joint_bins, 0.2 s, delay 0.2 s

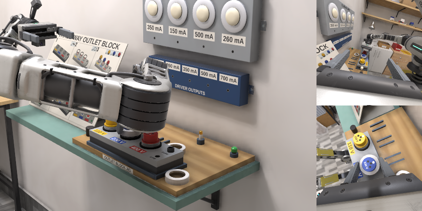R joints 73 58 -81 111 -81 59 -36, 424 -131 90, 7 57 -82, 99 -13 0, 55. L joints 21 41 11 109 -54 85 -46, 386 207 293, 8 -99 -7, -100 -8 1, 110. Torso joints 369. Camera -225 -1053 506, 60 74 -30, 78 -63 0

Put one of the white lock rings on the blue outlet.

126 130 125 153 66 129 229 104 128 128 128 128 128 128 128 255 128
